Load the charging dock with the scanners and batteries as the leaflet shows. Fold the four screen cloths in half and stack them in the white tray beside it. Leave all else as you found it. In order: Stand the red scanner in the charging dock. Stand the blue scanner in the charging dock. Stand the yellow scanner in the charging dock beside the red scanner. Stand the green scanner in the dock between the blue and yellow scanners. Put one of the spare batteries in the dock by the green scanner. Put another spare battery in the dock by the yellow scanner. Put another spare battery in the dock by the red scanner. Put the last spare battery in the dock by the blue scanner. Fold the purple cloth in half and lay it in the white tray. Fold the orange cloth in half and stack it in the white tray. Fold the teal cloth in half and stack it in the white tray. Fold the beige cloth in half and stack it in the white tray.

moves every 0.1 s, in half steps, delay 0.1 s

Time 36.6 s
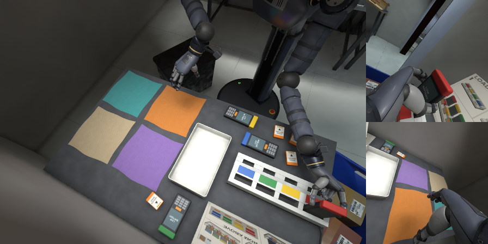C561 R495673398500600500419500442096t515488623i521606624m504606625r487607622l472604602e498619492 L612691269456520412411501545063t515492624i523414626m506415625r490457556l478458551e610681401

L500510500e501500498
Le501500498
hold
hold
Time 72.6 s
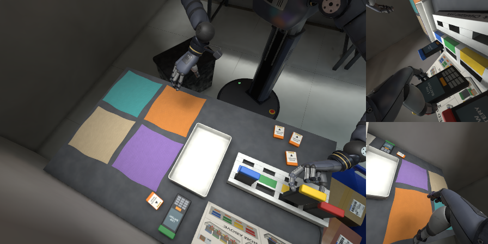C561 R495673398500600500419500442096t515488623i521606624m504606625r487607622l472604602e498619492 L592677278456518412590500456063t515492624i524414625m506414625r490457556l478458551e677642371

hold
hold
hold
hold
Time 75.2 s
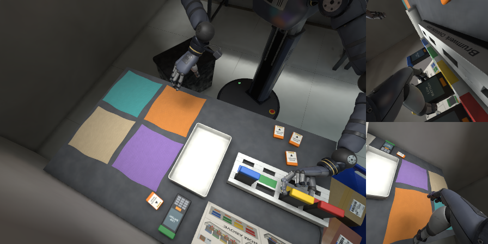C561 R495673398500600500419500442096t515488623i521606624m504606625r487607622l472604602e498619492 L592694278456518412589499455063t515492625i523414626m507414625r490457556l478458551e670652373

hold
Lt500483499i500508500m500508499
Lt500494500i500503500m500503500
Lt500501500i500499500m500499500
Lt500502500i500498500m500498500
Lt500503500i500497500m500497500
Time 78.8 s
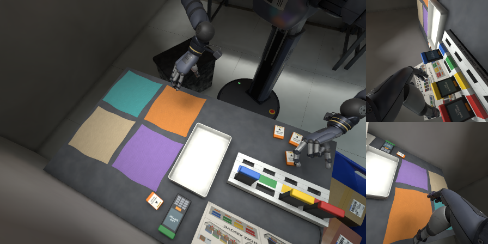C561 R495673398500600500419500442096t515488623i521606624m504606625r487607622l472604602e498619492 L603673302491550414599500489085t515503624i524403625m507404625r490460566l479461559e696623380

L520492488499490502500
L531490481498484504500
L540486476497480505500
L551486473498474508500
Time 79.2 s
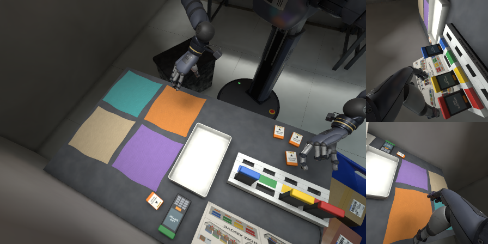C561 R495673398500600500419500442096t515488623i521606624m504606625r487607622l472604602e498619492 L608671299497549413600502498085t515503624i524403625m507404625r490460566l479461559e697625382

L561484472499468511500
L570486472498464512500
L578488474499460515500
L580494478499456518500
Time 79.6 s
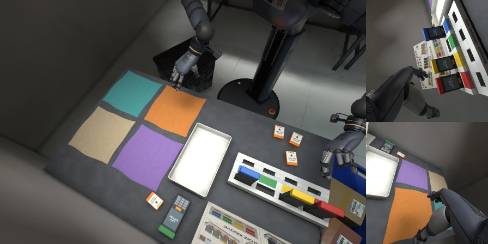C561 R495673398500600500419500442096t515488623i521606624m504606625r487607622l472604602e498619492 L622668293514549414597510522085t515503624i524403625m507404625r490460566l479461559e700634388

L579498481501452523500
L575502488504450527500
L569506494504448530500e470586534
L559506500504448534500e456592531
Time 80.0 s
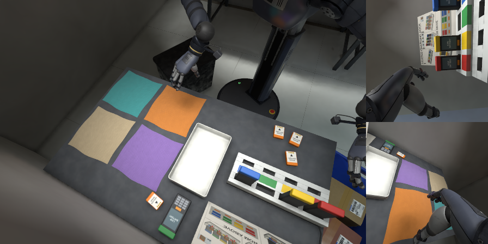C561 R495673398500600500419500442096t515488623i521606624m504606625r487607622l472604602e498619492 L640668289534555424580526554085t515503624i524403625m507404625r490460566l479461559e699648396

L545504506506448540500e443588521
L533500507506450544500e433580514
L526496507504450548500e422574505
L522494505502450547500e411568500
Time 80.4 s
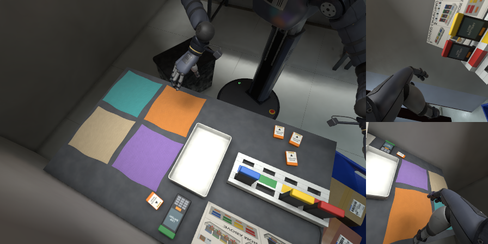C561 R495673398500600500419500442096t515488623i521606624m504606625r487607622l472604602e498619492 L649669291540570441544542579085t515503624i524403625m507404625r490460566l479461559e688666401

L519494503499450547500e401560494
L518496501497450546500e394550490
L516500500497448544500e388540484
L513506500498448542500e382530483
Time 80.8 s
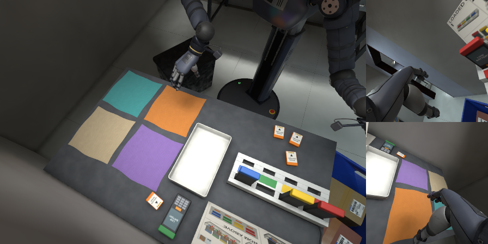C561 R495673398500600500419500442096t515488623i521606624m504606625r487607622l472604602e498619492 L653669292532583454496550587085t515503624i524403625m507404625r490460566l479461559e667679400

L506512501497450539500e378520481
L496516503498452538500e377508483
L484516505500454534500e377496483
L473516508502456533500e380484482
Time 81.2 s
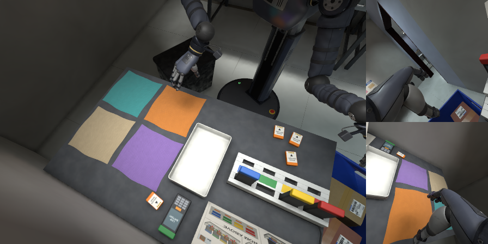C561 R495673398500600500419500442096t515488623i521606624m504606625r487607622l472604602e498619492 L653672293521590463452543576085t515503624i524403625m507404625r490460566l479461559e642684397

L459514512504460530500e383476484
L450510512505464528500e389468487
L443504512506468526500e394460490
L438498514508472523500e402454492
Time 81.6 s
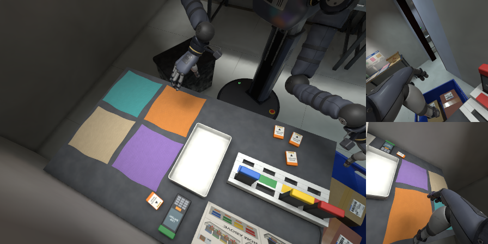C561 R495673398500600500419500442096t515488623i521606624m504606625r487607622l472604602e498619492 L644675295509595470424526559085t515503624i524403625m507404625r490460566l479461559e617679394

L437492516507476520500e412452495
L438488514507480517500e421450498
L440484515506482515500e429450500
L445482513506484515500e438452501
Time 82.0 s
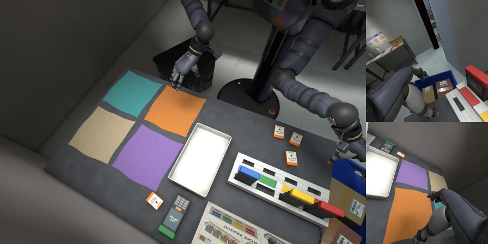C561 R495673398500600500419500442096t515488623i521606624m504606625r487607622l472604602e498619492 L630673299500597475412512546085t515503624i524403625m507404625r490460566l479461559e598669392

L449480513505488512500e449456502
L455480512504490509500e458460502
L463482509503492506500e466466504
L471484507503494506500e474472502
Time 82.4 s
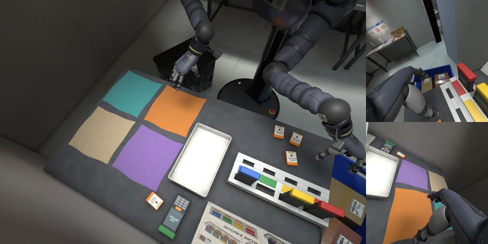C561 R495673398500600500419500442096t515488623i521606624m504606625r487607622l472604602e498619492 L619669301494597478408503538085t515503624i524403625m507404625r490460566l479461559e586660393

L479488505503496504500e481480501
L488492505501498503500e487488502
L495496502
hold
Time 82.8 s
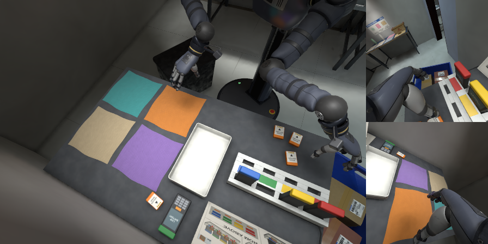C561 R495673398500600500419500442096t515488623i521606624m504606625r487607622l472604602e498619492 L615667302492597479407500536085t515503624i524403625m507404625r490460566l479461559e582655394

hold
hold
B502500493
B507500478
L496500503 B513500459
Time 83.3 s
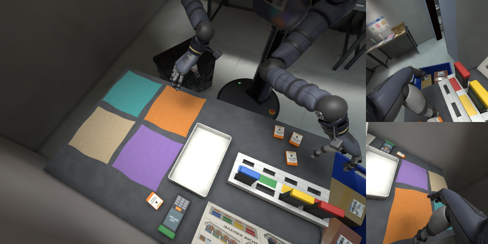C561 R495673399500600500418500442096t515488623i521606624m504606625r487607622l472604602e498619493 L614667302492597479407500536085t515503624i524403625m507404625r490460566l479461559e581655394

R492502502 L490500501 B517499446
R491504504 B518499441
B517499447
B512500462
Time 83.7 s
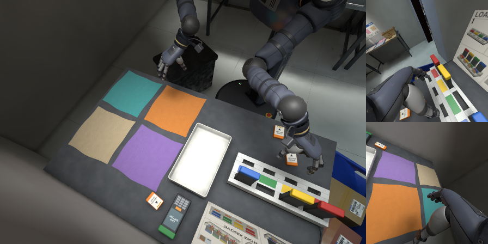C561 R476673414500600500411500455096t515488623i521606624m504606625r487607622l472604602e493619507 L581667301489597480413500549085t515503624i524403625m507404625r490460566l479461559e562655397

B506500481
R509496496 L510500499
L510500499
hold
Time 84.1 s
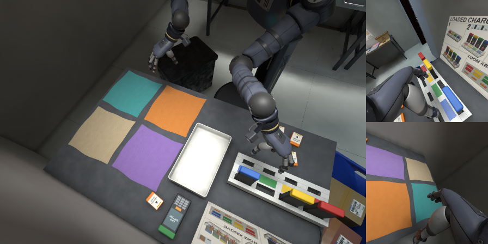C561 R468673423500600500408500461096t515488623i521606624m504606625r487607622l472604602e492619514 L564667303488597481417500556085t515503624i524403625m507404625r490460566l479461559e552655399

hold
hold
hold
hold
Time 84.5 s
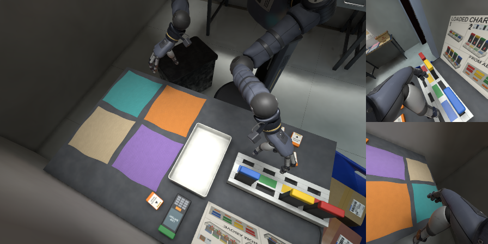C561 R469673423500600500408500461096t515488623i521606624m504606625r487607622l472604602e492619514 L565667303487597481417500555085t515503624i524403625m507404625r490460566l479461559e552655399

hold
B505500495
B516500483
B530499469
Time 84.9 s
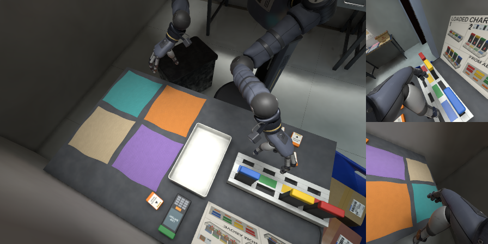C561 R469673423500600500408500461096t515488623i521606624m504606625r487607622l472604602e491619514 L565667303487597481417500555085t515503624i524403625m507404625r490460566l479461559e551655399

R490506501 L487502500 B542498456
R487508502 B551498447
R491504504 B558497442
B561497438
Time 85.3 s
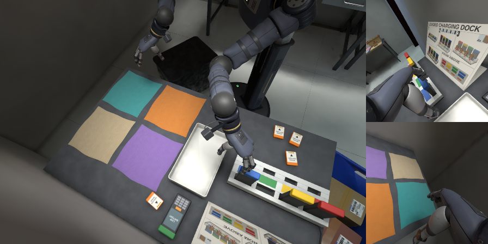C561 R446673434500600500404500472096t515488623i521606624m504606625r487607622l472604602e480619522 L527667304485597483424500565085t515503624i524403625m507404625r490460566l479461559e526655401

L501498503 B560497439
B555497444
B548497450
B539498461
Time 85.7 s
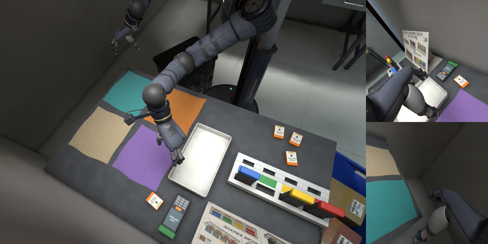C561 R414673457500600500401500490096t515488623i521606624m504606625r487607622l472604602e464619537 L471667314483597486437500577085t515503624i524403625m507404625r490460566l479461559e488655410

R507496499 B527499476
L511498497 B513499490
R508496493 L513498493 B507499504
L512498495 B513500519
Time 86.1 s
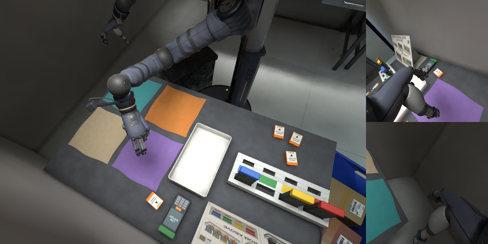C561 R401674469501600500400501498096t515488623i521606624m504606625r487607622l472604602e457619545 L445667322482597487443501582085t515503624i524403625m507404625r490460566l479461559e470655416

B525500535
R490506497 L492506498 B537501549
R487508495 L489508496 B546502561
B553503570
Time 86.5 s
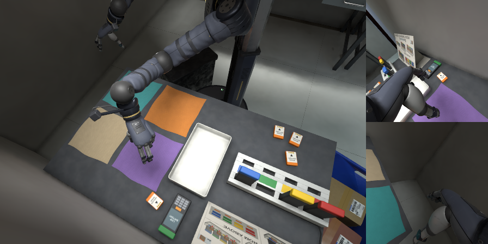C561 R394672455500600500401500489096t515488623i521606624m504606625r487607622l472604602e442619535 L452666313482597485437500577085t515503624i524403625m507404625r490460566l479461559e467655408

B556503574
L506500497 B556504575
R503500499 B554504572
B549503565
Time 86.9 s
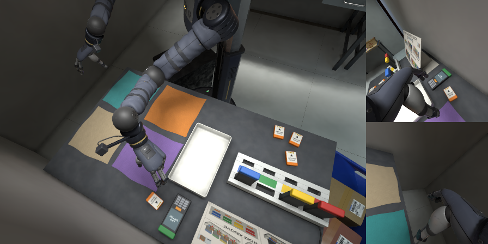C561 R379673418500600500405500469096t515488623i521606624m504606625r487607622l472604602e410619506 L465667290486597482422500562085t515503624i524403625m507404625r490460566l479461559e460655387

B542502554
R503498504 L501498503 B532502542
B521501528
R503494506 L502494505
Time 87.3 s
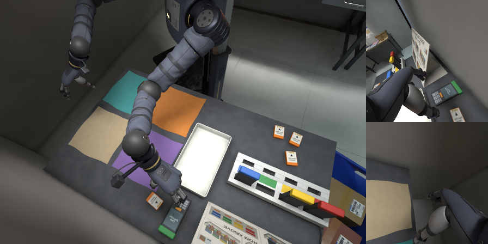C561 R373673386500600500411501454096t515488623i521606624m504606625r487607622l472604602e389619480 L479668275489597480413500548085t515503624i524403625m507404625r490460566l479461559e458655371

R501494510 L501494507
hold
hold
R499502497
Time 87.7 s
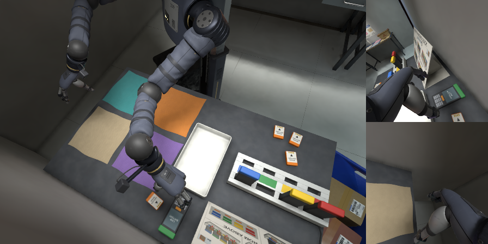C561 R373673384500600500412500452096t515488623i521606624m504606625r487607622l472604602e386619477 L481667275489597480412500547085t515503624i524403625m507404625r490460566l479461559e458655369

hold
hold
hold
hold
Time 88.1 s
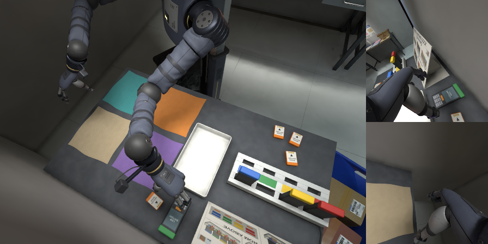C561 R372673384500600500412500452096t515488623i521606624m504606625r487607622l472604602e386619477 L480667274489597480412500547085t515503624i524403625m507404625r490460566l479461559e458655369

hold
hold
L500522491
L498546483
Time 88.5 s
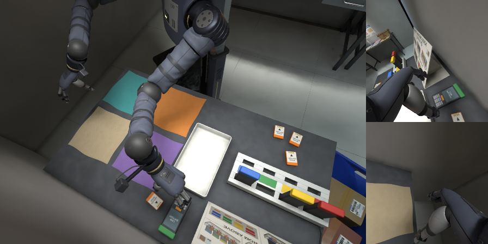C561 R372673384500600500412500452096t515488623i521606624m504606625r487607622l472604602e386619477 L481667275489597480412500547085t515503624i524403625m507404625r490460566l479461559e458655369

L497566476
L497576471
L498582470500502500500
L497582469
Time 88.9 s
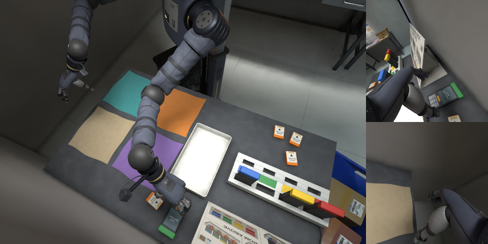C561 R373673384500600500412500452096t515488623i521606624m504606625r487607622l472604602e386619477 L480680270489597480412500547085t515503624i524403625m507404625r490460566l479461559e462659368

L497582469
L497578471
L499562477
L500542484
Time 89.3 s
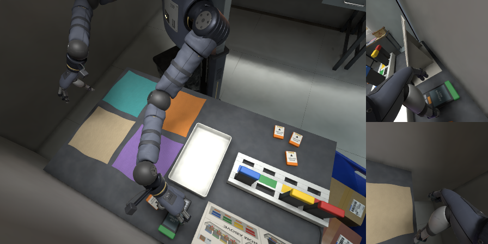C561 R373673384500600500412500452096t515488623i521606624m504606625r487607622l472604602e386619477 L479695264489598480412500548085t515503624i524403625m507404625r490460566l479461559e467663365

L499520493
hold
hold
hold
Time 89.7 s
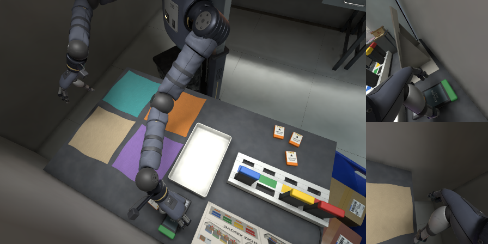C561 R373673384500600500412500452096t515488623i521606624m504606625r487607622l472604602e386619477 L479703261489597480412500548085t515503624i524403625m507404625r490460566l479461559e470663363

hold
L497512496
L495524493
L495534493
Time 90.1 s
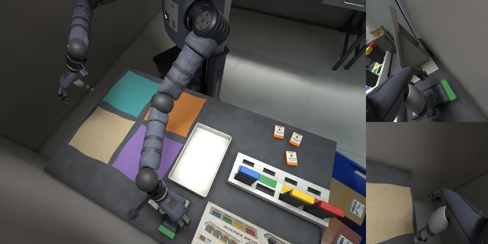C561 R373673384500600500412500452096t515488623i521606624m504606625r487607622l472604602e386619477 L479705260489597480412500548085t515503624i524403625m507404625r490460566l479461559e470664363

L497542494
L497546496
L499544497
L500534500
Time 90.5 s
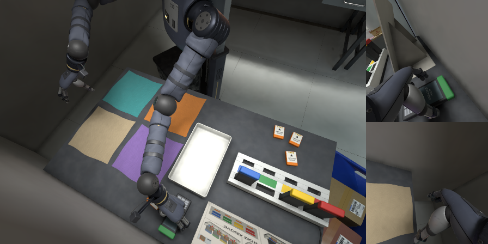C561 R373673384500600500412500452096t515488623i521606624m504606625r487607622l472604602e386619477 L478714259489597480412500548085t515503624i524403625m507404625r490460566l479461559e473665361

L501524503
L499512502
L500502500
hold
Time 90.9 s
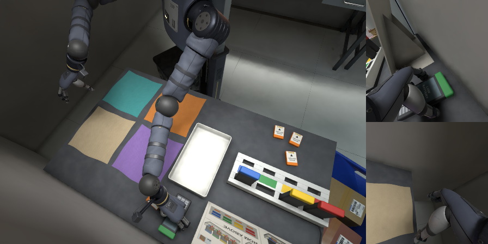C561 R373673384500600500412500452096t515488623i521606624m504606625r487607622l472604602e386619477 L478718259489597480412500548085t515503624i524403625m507404625r490460566l479461559e474666361

hold
Lt500496500i500504500m500504500
Lt500488500i500512500m500512500
Li500512500
Lt500498500i500501500m500501500
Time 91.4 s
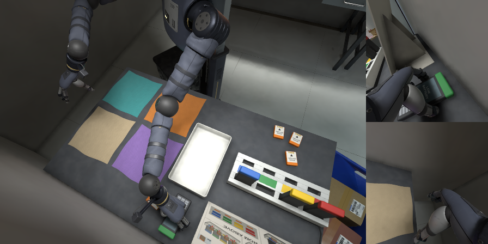C561 R373673384500600500412500452096t515488623i521606624m504606625r487607622l472604602e386619477 L478718259489597480412500548070t515496625i524411625m507411625r490460566l479461559e474666361

Lt500495500i500501500m500502500r500500498l500500499
Lt500490500i499504500m500504499r500500497l501500497
Lt500488500i499506500m500506499
Lt500489499i500506500m500507499r500500497
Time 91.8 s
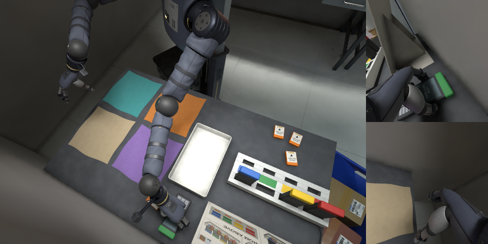C561 R373673384500600500412500452096t515488623i521606624m504606625r487607622l472604602e386619477 L478718259489597480412500548065t515493625i524413625m507413625r490460564l479461557e474666361

Lt500489500i500507500r500500497l500500498
Ll500500498
Lr500500497l500500498
Lt501485499i499507500m499508499r500500497l500499498
Lt501475497i499512499m499512498l500499498
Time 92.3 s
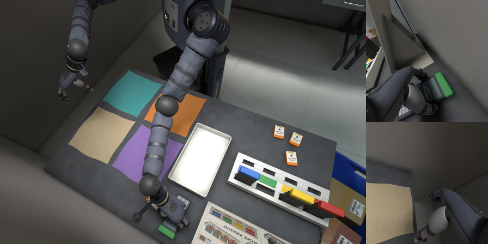C561 R373673384500600500412500452096t515488623i521606624m504606625r487607622l472604602e386619477 L478718259489597480412500548064t515493625i524414625m507414625r491460560l479460554e474666361

L500496500t502470496i499514499m499515498r499499498l500499498
L501474503t502470495i499515499
L501446503500496500500t502472496l500499499
L502418508500494500500t502473496i499514499r500499499l500499499
